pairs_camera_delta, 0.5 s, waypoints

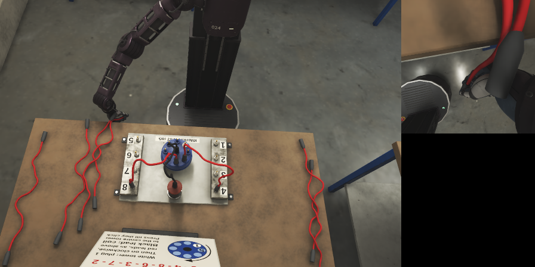R -378 -85 1490, 56 -7 83, -59 67 45, 10, tips 14 28 106, 18 50 107, 3 51 108, -8 34 55, -18 33 50. Base. Camera 2069, 8 -44 -90

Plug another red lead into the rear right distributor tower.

position x=+0 y=+0 z=+0 grip=-10 thumb thumb_x=-1 thumb_y=+25 thumb_z=-10 index index_x=-1 index_y=-10 index_z=-3 middle middle_x=+1 middle_y=-14 middle_z=-6 ring ring_x=+0 ring_y=+0 ring_z=+0 little little_x=+1 little_y=+0 little_z=+0 | base forward=+0 left=+0 turn_left=+0.0
